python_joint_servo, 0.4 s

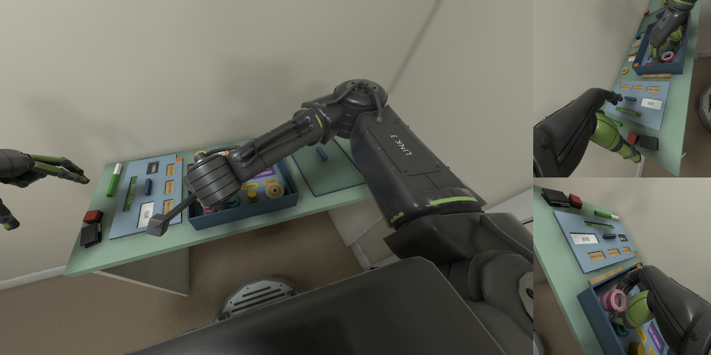R joints 93 13 -94 123 51 -85 82, 370 64 857, 9 -7 -99, 86 50 4, 37, tips 14 19 124, 24 71 125, 6 71 125, -10 43 56, -22 42 51. L joints 29 72 4 116 98 -91 -11, 381 340 966, 0 0 -100, -72 70 0, 96, tips 15 12 123, 24 -105 124, 6 -106 125, -10 -40 66, -21 -39 60. Torso joints 301. Base. Head -15 52. Camera 94 -18 1263, 60 -17 -79, -27 -96 0
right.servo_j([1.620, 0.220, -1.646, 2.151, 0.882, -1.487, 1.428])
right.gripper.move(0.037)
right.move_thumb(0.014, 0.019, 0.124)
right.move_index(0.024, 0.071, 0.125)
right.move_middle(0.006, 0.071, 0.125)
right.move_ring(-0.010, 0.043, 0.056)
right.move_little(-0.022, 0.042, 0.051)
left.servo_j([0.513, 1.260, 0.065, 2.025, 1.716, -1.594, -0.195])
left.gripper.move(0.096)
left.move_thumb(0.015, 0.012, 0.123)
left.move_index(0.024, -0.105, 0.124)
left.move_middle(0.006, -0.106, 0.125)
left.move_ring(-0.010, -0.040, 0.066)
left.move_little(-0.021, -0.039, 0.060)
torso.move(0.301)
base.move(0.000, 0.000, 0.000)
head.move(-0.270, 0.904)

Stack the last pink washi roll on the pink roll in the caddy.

right.servo_j([1.603, 0.216, -1.662, 2.135, 0.859, -1.473, 1.424])
right.gripper.move(0.022)
right.move_thumb(0.016, 0.034, 0.121)
right.move_index(0.023, 0.062, 0.124)
right.move_middle(0.007, 0.064, 0.123)
right.move_ring(-0.011, 0.042, 0.056)
right.move_little(-0.021, 0.041, 0.052)
